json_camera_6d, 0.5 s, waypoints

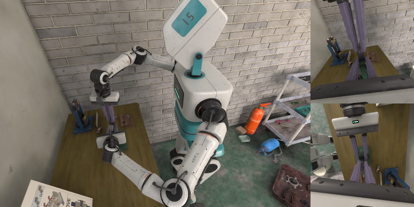R -240 84 849, 1 77 64, -100 -2 4, 13. L -238 132 880, -22 -27 94, 97 -16 18, 23. Base. Camera 1648, -2 -79 -61
{"right": {"position": [-0.240, 0.084, 0.849], "rotation": [-0.038, 0.636, -0.771, -0.999, -0.016, 0.036], "gripper": 0.013}, "left": {"position": [-0.238, 0.132, 0.880], "rotation": [-0.103, -0.949, -0.297, 0.970, -0.162, 0.181], "gripper": 0.023}, "base": [0.000, 0.000, 0.000]}

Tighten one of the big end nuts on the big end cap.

{"right": {"position": [-0.240, 0.083, 0.848], "rotation": [0.212, 0.618, -0.757, -0.977, 0.144, -0.157], "gripper": 0.000}, "left": {"position": [-0.239, 0.132, 0.881], "rotation": [-0.116, -0.948, -0.296, 0.967, -0.176, 0.185], "gripper": 0.000}, "base": [0.000, 0.000, 0.000]}
